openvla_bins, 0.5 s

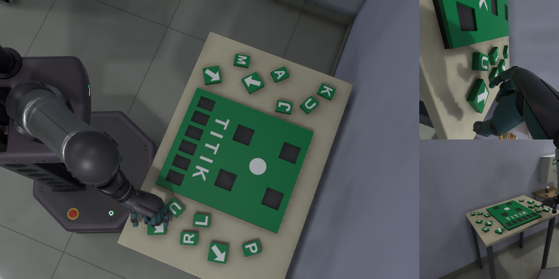R -168 237 1342, 1 80 60, 100 -2 0, 47, tips 15 4 125, 15 90 126, 6 43 75, -10 41 66, -21 39 59. Base. Camera 1395, 0 -23 -97

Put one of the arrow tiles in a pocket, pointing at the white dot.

139 128 127 126 127 124 125 128 128 128 128 128 128 128 128 128 128 128 128 128 128 128 128 128 128
